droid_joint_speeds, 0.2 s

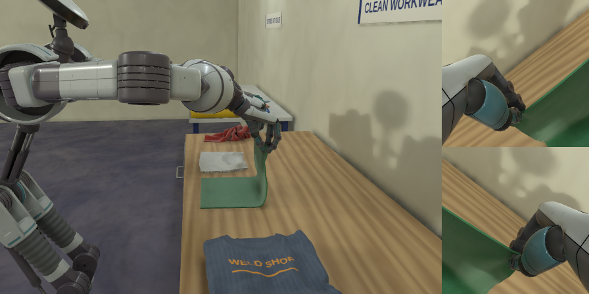R joints 123 41 -106 106 48 -59 75, 811 -95 1023, 15 0 -99, 98 11 15, 0, tips 21 49 154, 31 64 155, 6 63 153. L joints 108 48 -87 106 48 -62 57, 818 151 1029, 14 -1 -99, -98 16 -14, 0, tips 20 -49 153, 32 -61 155, 6 -63 155. Torso joints 467. Base. Camera 542 -1377 1417, 8 95 -29, 100 -8 0

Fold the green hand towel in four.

[-0.06, 0.09, -0.04, 0.30, -0.40, -0.12, 0.37, 1.00, 0.000, 0.000, 0.000, 0.000, 0.000, 0.000, 0.000, 0.000, 0.000, -0.10, 0.14, -0.03, 0.30, -0.35, 0.04, 0.21, 1.00, 0.000, 0.000, 0.000, 0.000, 0.000, 0.000, 0.000, 0.000, 0.000, -0.006, 0.000, 0.000, 0.00]
